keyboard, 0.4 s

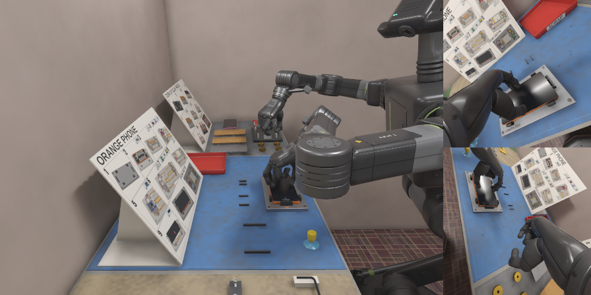R 177 363 1021, 0 100 0, -74 0 -67, 15, tips 17 26 107, 17 68 108, 6 44 74, -10 40 66, -21 39 59. L 165 429 771, 0 100 -1, 100 0 -4, 42, tips 16 -19 124, 23 -76 125, 7 -76 125, -10 -40 66, -21 -39 59. Base. Camera 470, -2 37 93, 100 5 0

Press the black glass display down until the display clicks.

L> f7 z8 thumb -1 7 1 index 1 -3 1 middle 0 -3 1
